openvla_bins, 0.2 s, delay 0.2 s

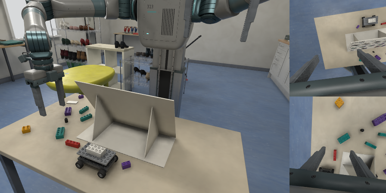R -375 45 693, -3 91 42, 39 -37 84, 82. L 179 -160 439, -3 91 42, -92 -19 34, 128. Base. Camera 1249, 3 -91 -42

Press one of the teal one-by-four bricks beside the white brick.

134 126 166 128 128 128 164 128 128 128 128 128 128 255 128 128 128
